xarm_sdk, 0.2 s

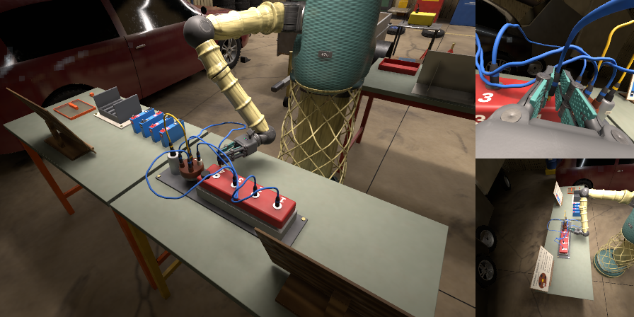R 754 -263 165, 88 -47 1, -47 -88 0, 14. Camera 1478 140 815, -71 -33 -63, -40 92 -4
arm.set_servo_cartesian([754.4, -262.5, 164.8, 24.9, -89.5, 126.9])
arm.set_gripper_position(103)

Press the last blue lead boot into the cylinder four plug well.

arm.set_servo_cartesian([779.2, -260.3, 165.0, 54.4, -89.8, 97.6])
arm.set_gripper_position(0)
